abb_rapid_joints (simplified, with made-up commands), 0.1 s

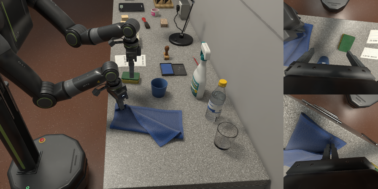R joints 22 -5 91 -4 -102 -27, 545 -164 941, 17 2 -99, -54 84 -7, 4. L joints 52 -18 62 -7 -112 23, 599 -15 1051, 0 0 -100, 0 100 0, 110. Torso joints 871. Camera 574 -953 1716, 6 74 -67, 100 -7 2
T_ROB_R: MoveAbsJ [22.4,-4.9,90.9,-3.5,-102.4,-27.0], v10, fine, tool0;
T_ROB_R: g_MoveTo 4.5;
T_ROB_L: MoveAbsJ [52.3,-17.9,61.7,-6.7,-111.9,22.6], v10, fine, tool0;
T_ROB_L: g_MoveTo 110.0;
Set_torso [871.4];

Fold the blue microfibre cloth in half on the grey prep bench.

T_ROB_R: MoveAbsJ [22.3,-5.4,91.0,-3.9,-102.5,-27.0], v20, fine, tool0;
T_ROB_R: g_MoveTo 5.1;
